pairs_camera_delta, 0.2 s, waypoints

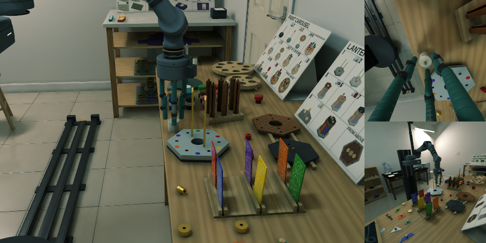R -28 -15 1167, -1 90 44, 83 -24 51, 45. Base. Camera 1360, 0 -90 -43

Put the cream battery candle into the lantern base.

position x=+0 y=+8 z=+4 rotation rx=+0.0 ry=+0.1 rz=-0.2 | base forward=+0 left=+0 turn_left=+0.0
